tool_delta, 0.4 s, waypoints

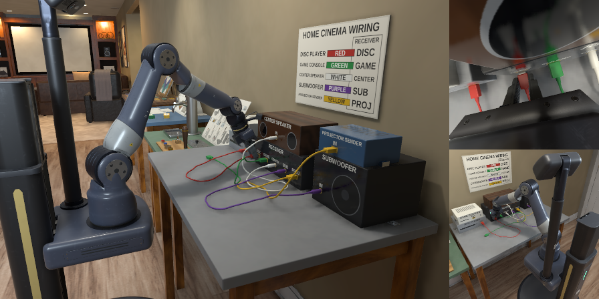R 116 371 1278, 42 89 16, 37 -1 -93, 20. Base. Camera 420, 0 26 96, 100 1 0

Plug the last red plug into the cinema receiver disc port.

R512500504500502500480 B500500500
